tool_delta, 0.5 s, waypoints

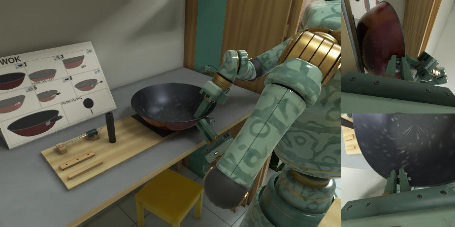R 99 438 751, -51 85 -12, 51 42 75, 9. L 107 460 726, -55 -56 62, 47 -82 -32, 12. Base. Camera 537, 0 50 87, 100 -1 0

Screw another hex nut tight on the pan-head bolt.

R500500500500500500498 L499498499500500437500 B500500500
